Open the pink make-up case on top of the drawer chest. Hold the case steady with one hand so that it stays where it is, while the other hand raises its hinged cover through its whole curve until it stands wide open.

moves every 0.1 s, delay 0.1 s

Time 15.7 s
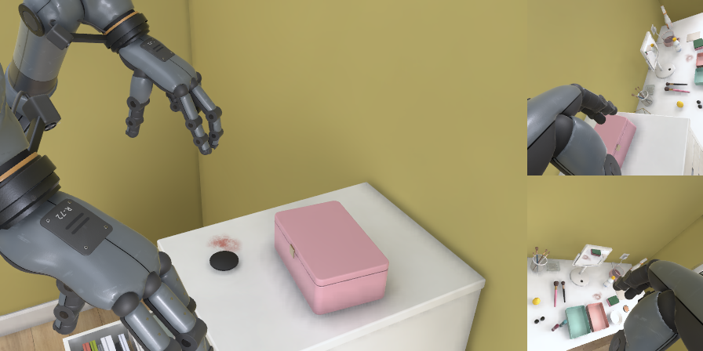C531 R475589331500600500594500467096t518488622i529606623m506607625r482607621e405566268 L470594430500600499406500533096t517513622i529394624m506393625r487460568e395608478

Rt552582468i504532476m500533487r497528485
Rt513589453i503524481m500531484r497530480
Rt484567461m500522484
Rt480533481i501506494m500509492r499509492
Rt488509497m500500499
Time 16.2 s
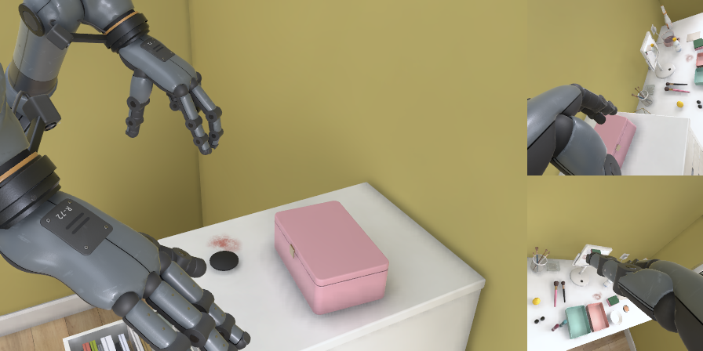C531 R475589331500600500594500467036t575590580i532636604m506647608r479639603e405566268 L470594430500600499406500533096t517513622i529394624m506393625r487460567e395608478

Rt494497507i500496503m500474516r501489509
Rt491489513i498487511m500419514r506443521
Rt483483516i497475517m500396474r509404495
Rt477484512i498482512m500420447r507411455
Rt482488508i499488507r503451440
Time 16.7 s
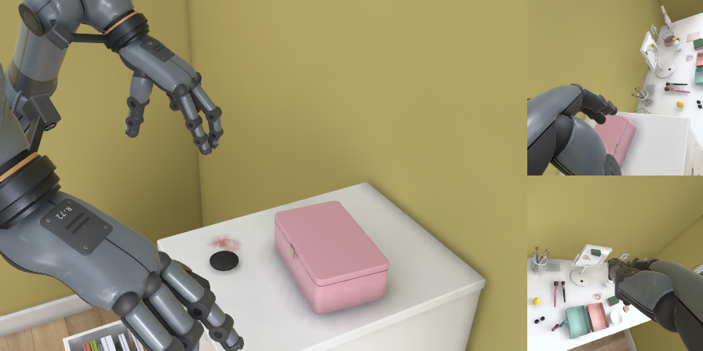C531 R475589331500600500594500467000t554591588i531626612m506572620r484586620e405566268 L470594430500600499406500533096t517513622i529394624m506393625r487460567e395608478

Rt489493502i499492504
Rt496496501m500499493
Rm500501494r500501496 Lt500499500
R503502506503500499500 L502501503497496498500t500495501i500504501m500505500
R507506515507499498500 L506504507493490495500t500494502
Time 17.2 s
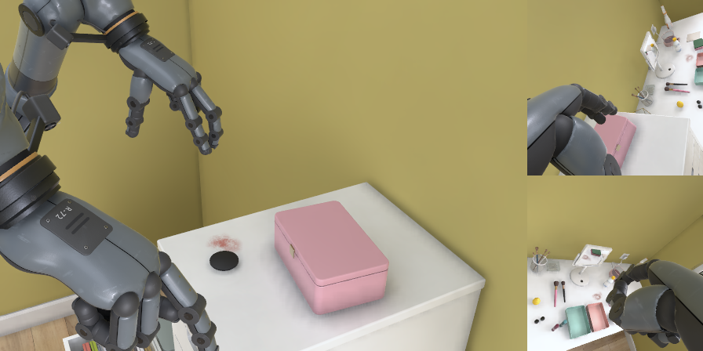C531 R475589331500600500594500467000t536578595i530611620m506539568r487537560e405566268 L470594430500600499406500533096t517513622i529394624m506393625r487460567e395608478

R510509522510498498500t500500499 L508506511491486494500t500492502i500504501m500505500
R511509525511498498500 L509507513490485493500t500495501i500505500m500505500
R511509524512498498500 L509507513490485493500t500496501i500504501m500502500r500500499
R511509524512498498500 L509507512490486493500t500484502i499510501m500509500r500500497
R511510522512498497500 L508507511490486493500t500497500i500502500m500502500r500501500
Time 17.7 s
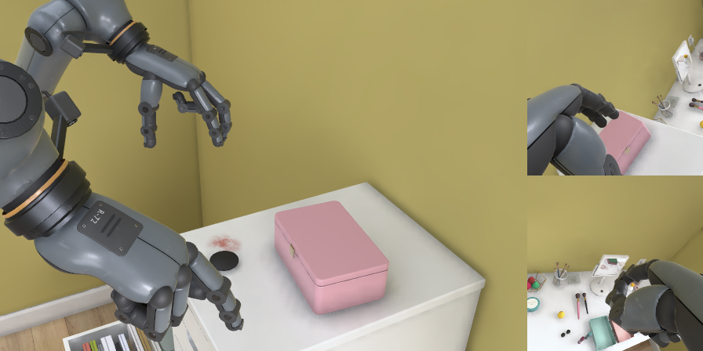C531 R481593343503599517595502470000t535578594i530610620m506540565r487538560e409570269 L475597435512598485401514509087t517504624i528402625m506400625r487460567e389616479

R511510522511498497500 L508507510490485493500t500490501i500505501m500506501r500500499
R511510523511498498500 L508507511490485493500t500509498i500495499m500497500r500500502e482514499
R511510524512498498500 L507508511490485493500
R511511524512498497500 L507508512490485493500
R511510523511498497500 L507508511490485492500
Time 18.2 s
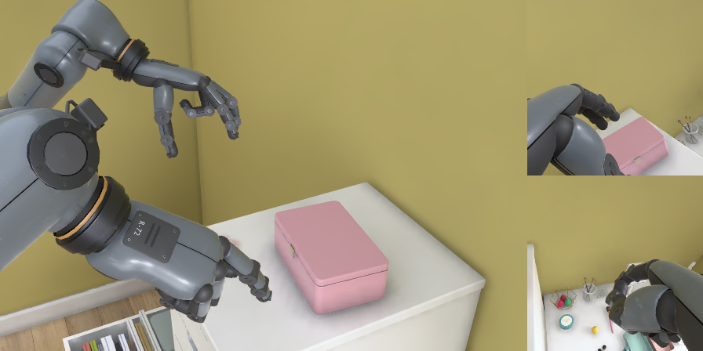C531 R487598356506593537597504474000t535577594i530610620m506540565r487538560e414577271 L480601440530591472406525478081t517501624i528403625m506403625r487460566e380624478

R511510523511498497500 L507509511490485492500
R511511523512498498500 L507509510490485493500
R511511523512498498500 L507509510490485493500
R511512523511498497500 L507509510490485493500
R511512523511498497500 L507510511490485493500
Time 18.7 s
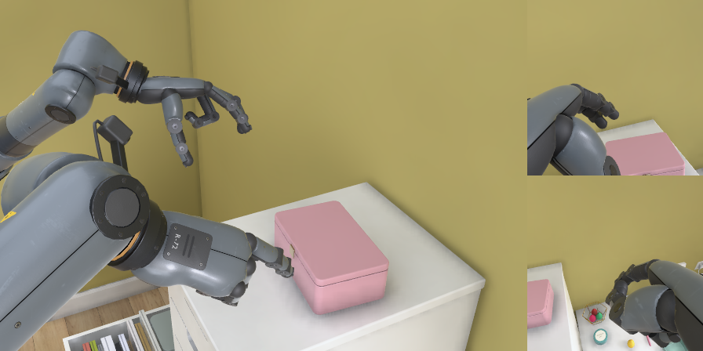C531 R493604369508582556598504479000t535577594i530610620m506540565r487538560e419585274 L484605446550580467420529448086t517504624i528402625m506402625r487460567e374632476

R511511523512498498500 L507510511490485493500
R511512523512498498500 L506510510490486493500
R511512523511499497500 L506510510490486493500e492505497
R511512522511499497500 L506510510490485493500e487491500
R511512523512498497500 L506511510490485493500e489489501
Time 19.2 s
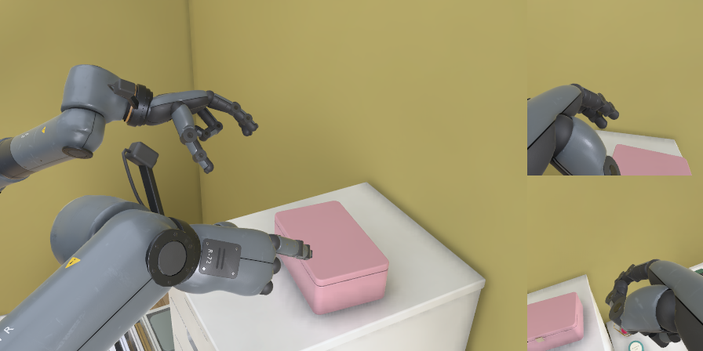C531 R500610382510569572599503483000t535577594i530610620m506540565r487538560e423594279 L489610452568566469441526424086t517504624i528402625m506402625r487460567e370637474

R511512523512498498500 L505511509490485492500e498498499
R511513523511498498500 L505511509489485492500e504508498
R511513523511498497500 L505511509489485493500e508511498
R512513524511499497500 L506512510490485493500e510510498
R512513524512499498500 L505511509490485493500
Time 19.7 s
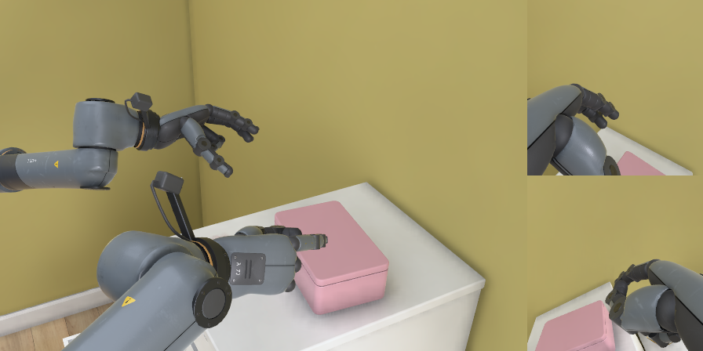C531 R506616395509552585599502488000t535577594i530610620m506540565r487538560e427605286 L492615457583551479468515407086t517504624i528402625m506402625r487460567e369637473

R511513523512498498500 L504511508490485493500
R508510516508499498500 L503509506492489495500
R503504507504500499500
R500500501
hold
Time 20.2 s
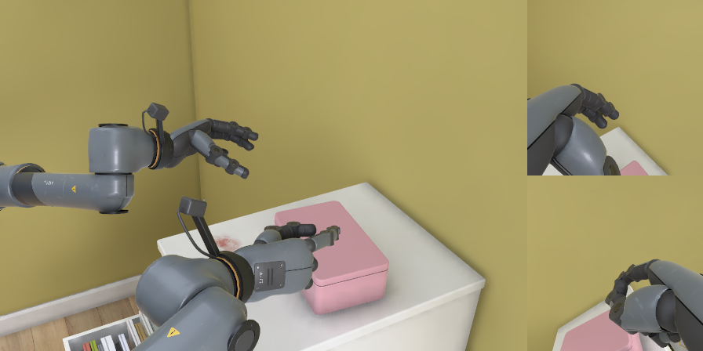C531 R511621406509538592600500491000t535577594i530610620m506540565r487538560e428614295 L495620462591541491489502401086t517504624i528402625m506402625r487460567e374642472

hold
hold
hold
R500504500e500504499 L500504500e499503501
R500511499e500511500 L500511500e500510501
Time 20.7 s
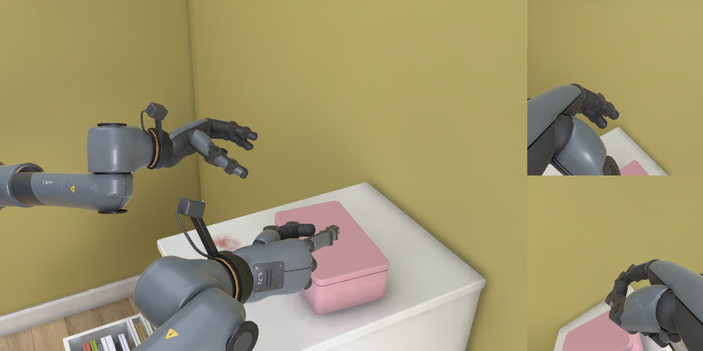C531 R511621405509537592600500490000t535577594i530610620m506540565r487538560e428614295 L495620461591541491489503401086t517504624i528402625m506402625r487460567e374642472

R500518499e500518500 L500517500e500518500
R500523500e500522500 L500523500e499521499
R500527500e500524500 L500527500e497523499
R500524500e500523500 L500524500e499522500
R500522500e500522500 L500522500e500522500
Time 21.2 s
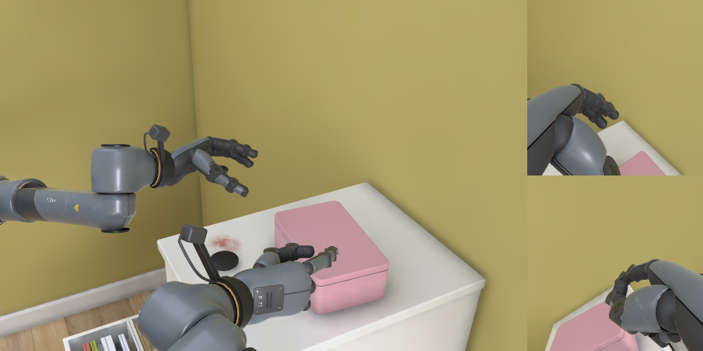C531 R511631405509537592600500490000t535577594i530610620m506540565r487538560e428624295 L495630461591541491489503401086t517504624i528402625m506402625r487460567e373650472

R499520500e500521500 L499520500e500521500
R499520500e500521500 L499520500e500521500
R500520499e500521500 L500521499e501521500
R500521499e500521500 L500521499e501522500
R500521500e500521500 L500521500e500522500
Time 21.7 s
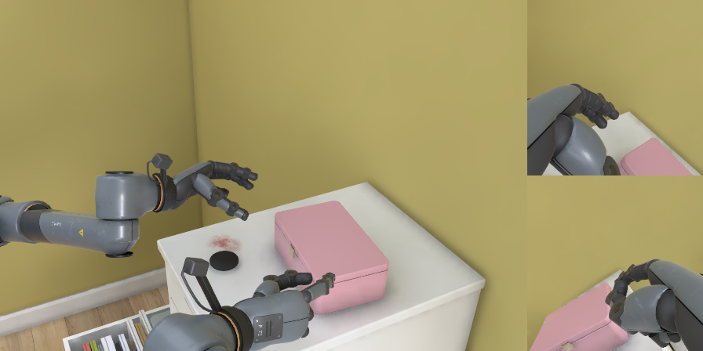C531 R511643405509537592600500490000t535577594i530610620m506540565r487538560e428635295 L495642461591541491489503401086t517504624i528402625m506402625r487460567e373662472

R500522500e500521500 L500521500e500522500
R499519500e500520500 L500519500e501520501
R499513500e500517500 L500513500e503517502
R500505500 L500506500
hold
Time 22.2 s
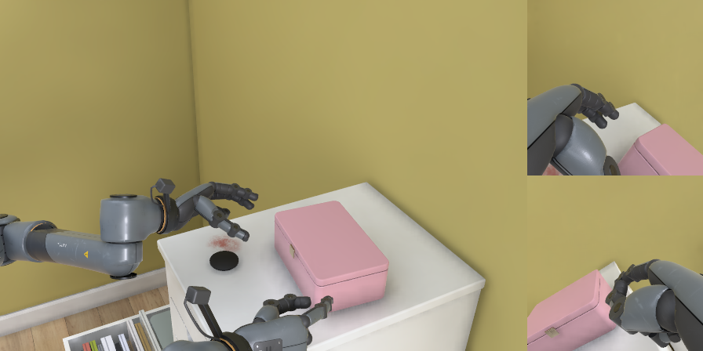C531 R511653405509537592600500490000t535577594i530610620m506540565r487538560e428646295 L495652462591541491489503401086t517504624i528402625m506402625r487460567e374673473

hold
hold
L499500500
R500502501 L501501500t500502500i500499500m500498500
R505507507500499500500 L511507499501501500500
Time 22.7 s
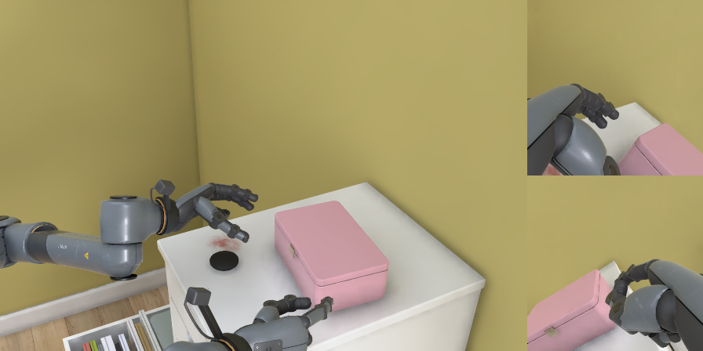C531 R511653405509537592600500490000t535577594i530610620m506540565r487538560e428646295 L495652461591541491489503401086t517504624i528402625m506402625r487460567e374673473

R512512514500497500500 L523514498501503499500i500499500
R516516519500496500500 L530519498501504499500e516499502
R515517520500497500500e495513537 L531519498501504500500t500501500i500499500m500499500e517496503
R508514519e496504530 L527514494501504500500i500499500e519495503
R501508518500500499500e496497523 L522507488t500501500i500499500m500499500e521495503
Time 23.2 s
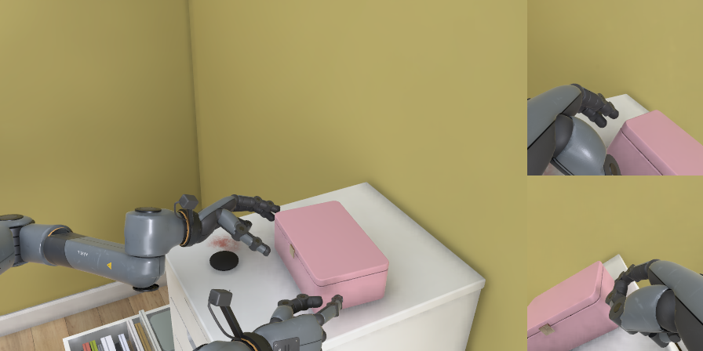C531 R516659413504538593600501496000t535577594i530610620m506540565r487538560e427653308 L506659460591541487484504401090t517507624i528400625m506400625r487460567e381673474

R496503518e497494518 L515503483i500499500m500499500e522495501
R494501517e498493514 L511501480500498500500i500501500e522494501
R492503515e498496508 L509501480499496500500
R489504516i499495502e499497506 L509501482497494500500t500498500i499508503m500501500e526501497
R486504513i499489506e500498502 L508501486495494500500t500495501i499513504m500506501r500500499e524508494
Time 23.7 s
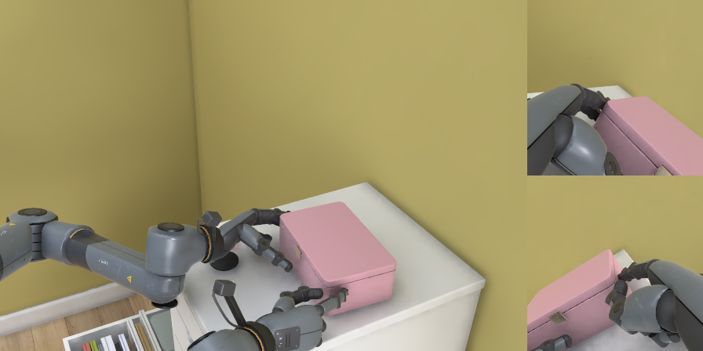C531 R517662420506537593600500493000t535577594i531621615m506540565r487538560e426650316 L514662454591540490487504401096t517508624i530389621m506393624r487460567e392670474

R485503510i498484508e501498498 L506501490494495500500t500486503i498519506m500513502r500500497e521510493
R485503509i497477511e501498496 L506501492494495501500t500477503i498524507m500519503e518510493
R485503508i497473513e501499496 L506502493494496501500r500500497e517511492
R485503509i497470513e501500496 L506502493493496500500t502476501i498525506m500521502r500500497e516512491
R484504510i497468514e501500497 L506503494493496500500t504474501i498526506m500522502r500500497e516513490
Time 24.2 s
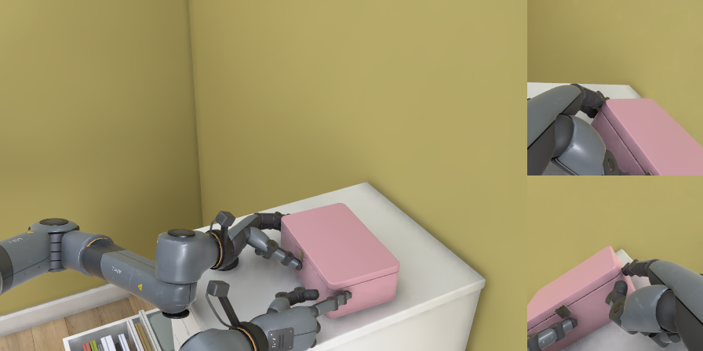C531 R515663420509536593600500491000t535577594i532629610m506540565r487538560e426647314 L516660452592540499500495400092t513499625i530390621m506392623r487460564e402675471

R484504510i496465514e501500497 L507503495492496500500t506473501r500500497e516513489
R484504510i496463514e500501497 L507504495491495499500t508474501r500500497e516513488
R484504511i496461515e500503499 L507504495491495498500t510476502i498523505m500521501e515514487
Ri496463514e500505501 L507504496492496498500t512477503i498522505r500499497e513515487
Ri496458514 L507504496492497498500t514478503m500520501e512515487
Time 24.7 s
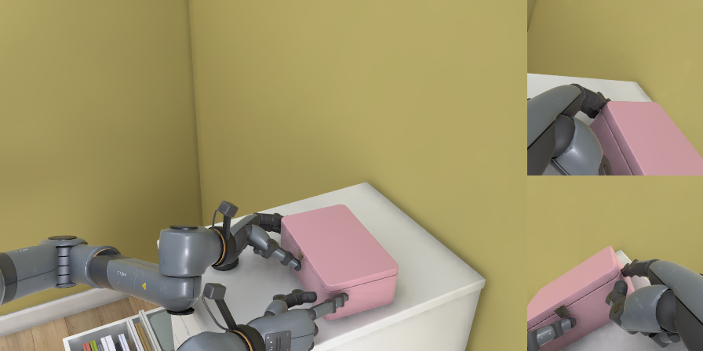C531 R515663419509536593600500490000t535577594i531627612m506540565r487538560e427644312 L516659452593538499506485401090t502499623i529393622m506392624r487460559e407681466

Ri496459514 L507504496491497497500t514481504i498519505m500518502e513514486
Ri495454513 L507503495490497497500t515486504i499517504m500516502r500499499
Ri495453512 L506503495490498497500t516489504i499516504m500515502
Ri495452512 L506502495489499497500t517491504i499515504r500499499
R484507516i495455511 L506502495489499497500m500515502
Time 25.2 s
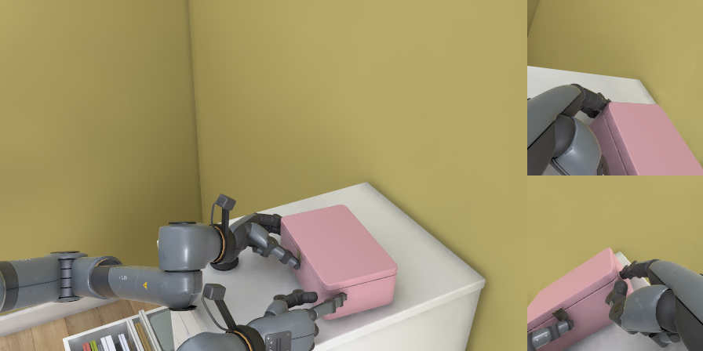C531 R515662418510536593599499489000t535577594i531622614m506540565r487538560e427643312 L516658452594534498506477403090t498498622i529393623m506391623r487458557e408687462

R486506517i496456510 L506500495488499496500t517496504i499513504m500514502r500500501
R488507518 L506499496487499495500t516504502i499508503m500510502r500501505e510515484
R493507515e496517513 L505497500486497494500t516511501i499505502m500508502r500504507e514520478
R497507511i496459508e496517514 L504496502486495494500t516513500m500509502r500502507e516520476
R495505510i496463506e496513511 L504498501490496496500t515508500i499507503m500512503r500500506e514513481
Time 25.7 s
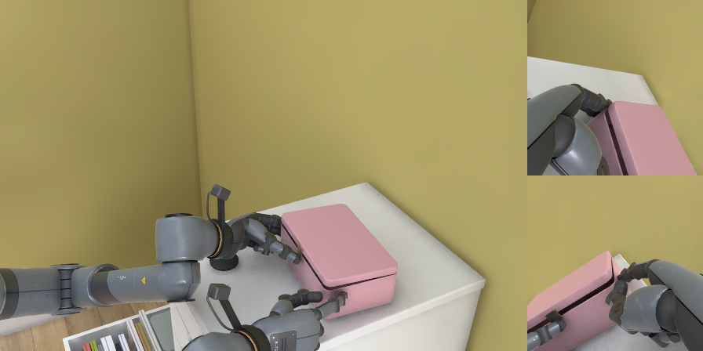C531 R517662418511536593599499489000t535577594i530614619m506540565r487538560e426646314 L516657453596528495505465407096t503503622i529391622m506386622r487459561e408692458

Ri497468504 L504500497494498498500t507499501i500505502m500510503
R488506512 Lt503491502i499507502m500512503r500499500
Ri497472502 Lt501486503i499509503m500515503r500500497
Li499509503m500515503
Ri498475502 Lt500498501i500507503m500513504r500500497
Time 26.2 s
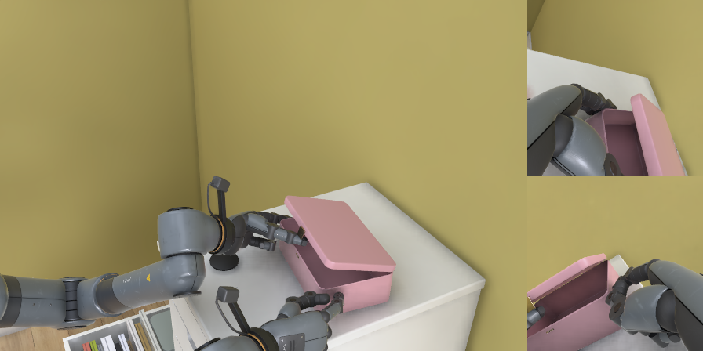C531 R519662417510536593600498490000t535577594i528600624m506540565r487538560e426648316 L517655454597524498509458410096t517502625i529392622m506384622r487459565e412695453

Ri498477502 Lt500503500i500506502m500512503r500500497
R487504514i498479502 Lt500506499i500505502m500511503
R490503510i498481502 L502501499498501499500
R496501501i498483502 L500499508500498499500t500507499i500505502m500510503r500500502
R499495497i499485502e501499498 L499497514502496500500t500509497i500503501m500508502r500500505
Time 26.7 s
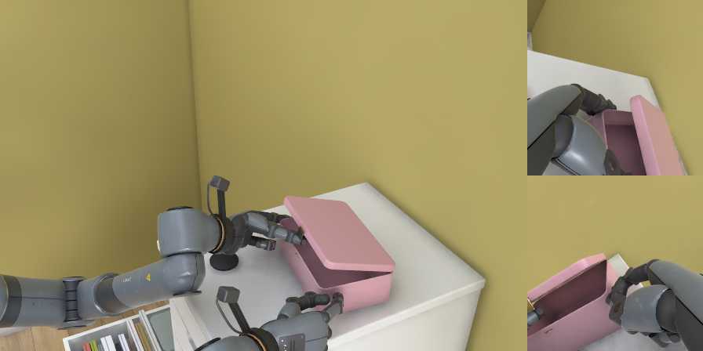C531 R519662417509536593600499491000t535577594i528598624m506540565r487538560e426648316 L516655455597524498509458410096t517502625i529391622m506385622r487459561e411695453

R498482497i499493501e502488495 L499493513503495500500t500509497i500501500r500500506
R494477502i500500501e503480496 L498490509504495500500t501507498r500500504
R487487512i501507499e500480500 L498489503503495500500t501505499
R486502517i501512498e499489505 L501487501502496500500
R490515513500499500500i501514497e500501504 L505484499501497499500t500504499
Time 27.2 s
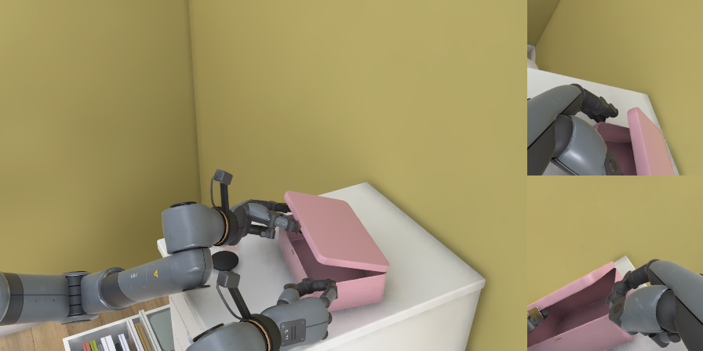C531 R517656418505537593600500495000t536577595i527590626m506540565r487538560e427642315 L516652461597524508517463409096t517511622i529398625m506393624r487460567e413693455

R496518505i501513497 L510483497501497498500
R499512500 L514481493501496498500e526492490
R501511499i501506498 L519482486502496499500e532495481
Ri501506497 L524486478505497500500e533497476
Ri501507497 L524488476508501500500
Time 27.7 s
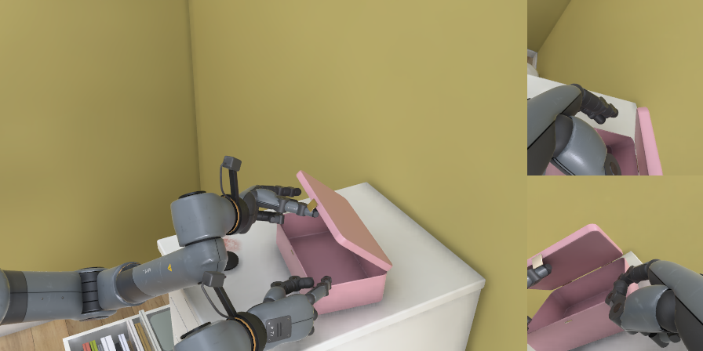C531 R514659422505537593600497496000t536577594i529607622m506540565r487538560e426642315 L521642458597521515522465409096t517514621i529398625m506393624r487460567e425688451

Ri501507497 L520486480511508499500t501500500
Ri500504499 L516487487512513499500
L515491496511515499500t501499500
L516496502509516499500i500495498
Ri500499500 L518499505508516498500t500498501i500496499
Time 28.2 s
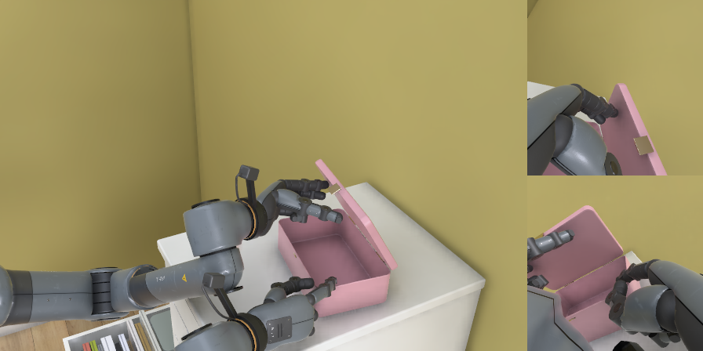C531 R514659422505537593600496496000t536577594i530615619m506540565r487538560e426643315 L530634448598518504508483402096t517515621i529398625m506393624r487460567e430686450

Ri500498501 L518502506507516497500e482501513
R503507499i500498501 L517504508507517497500e480501514
Ri500497501 L514506510506517497500t499500500e480501512
Ri500497501 L512507510505516498500e481501511
Ri500496501 L510507509504515498500e484498511
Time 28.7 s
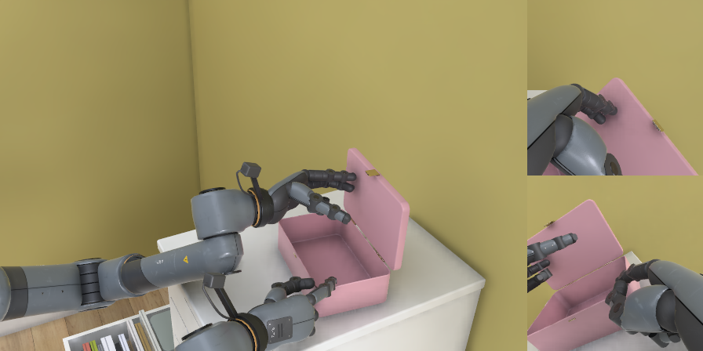C531 R514659422505537593600496496000t536577594i530613619m506540565r487538560e426642315 L538634450596514476477496403096t517512622i529394624m506393624r487460567e421686456

L509505508502514499500
R503501500500500500500i500497502 L503502500500500500500
Ri500497502
R502502500 L503502501
hold
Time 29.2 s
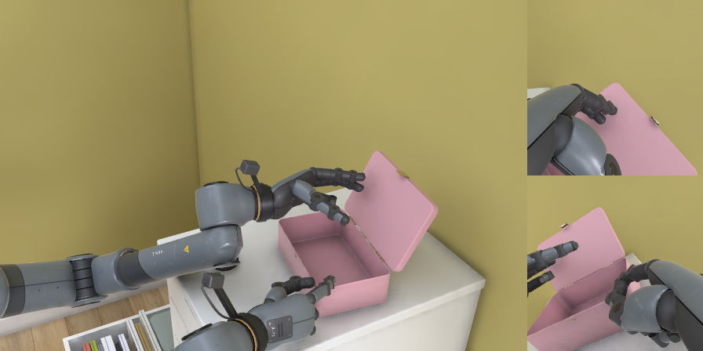C531 R514659422506537593600495496000t536577594i530610621m506540565r487538560e426643315 L539635452593513466466500406096t517513622i529394623m506393624r487460567e417686459

hold
R503502501 L500502500
R504495500i500499500 L490498497
R503487497 L478494493
R500479490 L465488490e483503506
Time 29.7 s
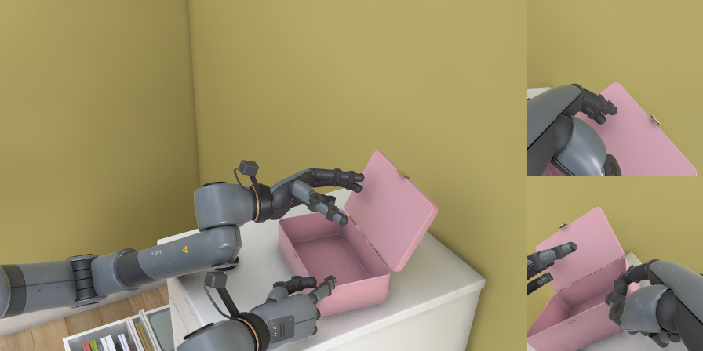C531 R515658422505537593600496496000t536577594i529609621m506540565r487538560e426642315 L538635451593513466466500406096t517513622i529394623m506393624r487460567e416686459

R496474482i500501500 L456484488e480502507
R491475472 L453482490e479503506
R487479465i500501500 L455483493e481503505
R484485463 L461486496e483503504
R481490464 L467489499e486503502
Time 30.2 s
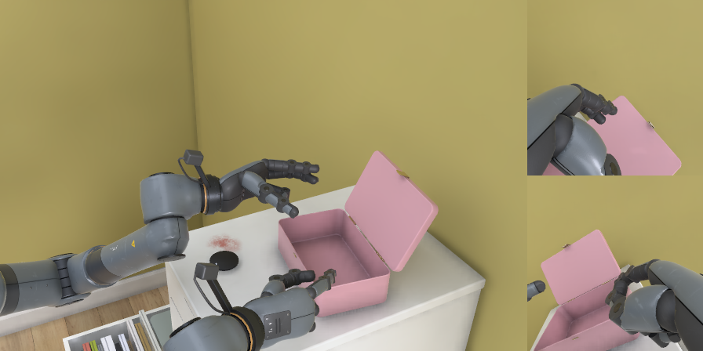C531 R512646411506537593600496495000t536577594i529610621m506540565r487538560e427628301 L516627447593513466466500406096t517513622i529394623m506393624r487460567e406688462

R482493471 L475492502e489502501
R485494479 L482494502
R491497489 L491497501
hold
hold
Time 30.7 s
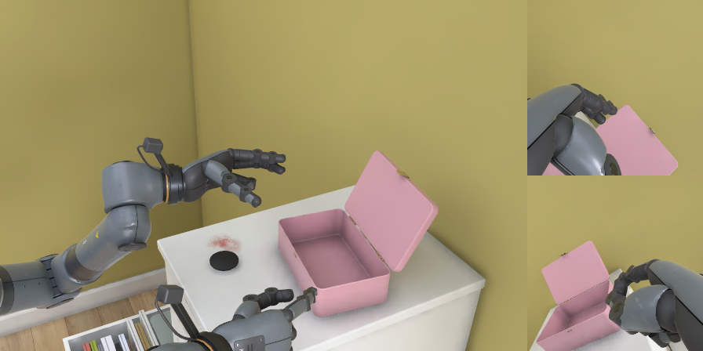C531 R504642397506537593600497495000t536577594i530610621m506540565r487538560e423618286 L504623447593513466466500406096t517513622i529394623m506393624r487460567e401689463

hold
L500500500
hold
hold
hold
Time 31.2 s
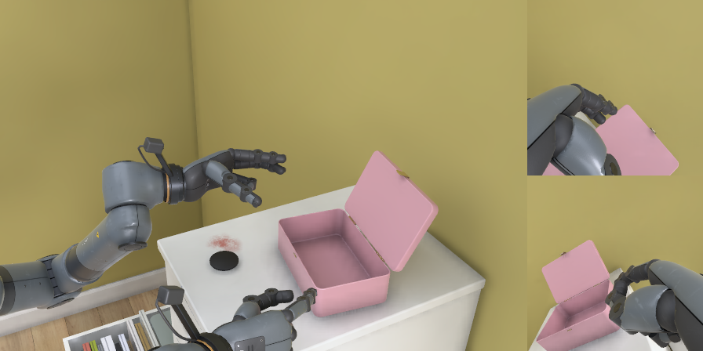C531 R504643397505537593600497496000t536577594i530610621m506540565r487538560e423618285 L504623447593514466466500406096t517513622i529394623m506393624r487460567e401690463

hold
hold
hold
hold
hold
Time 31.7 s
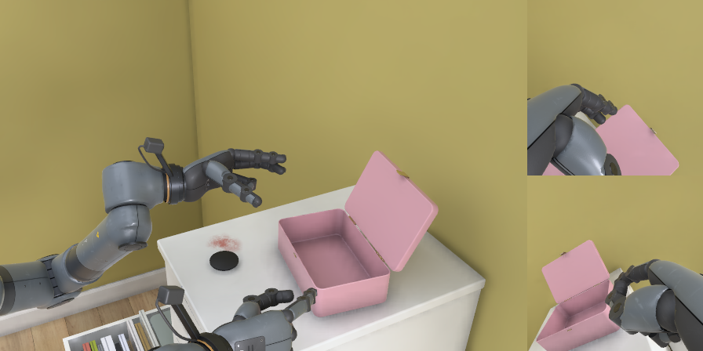C531 R504643397505537593600497496000t536577594i530610621m506540565r487538560e423618285 L504624447593514466466500406096t517513622i529394623m506393624r487460567e401690463

hold
hold
hold
hold
hold
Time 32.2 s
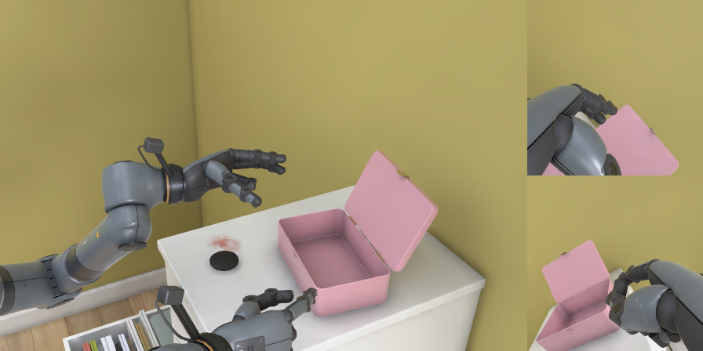C531 R504643397505537593600497496000t536577594i530610621m506540565r487538560e423618285 L504624447593514466466500406096t517513622i529394623m506393624r487460567e401690463

done
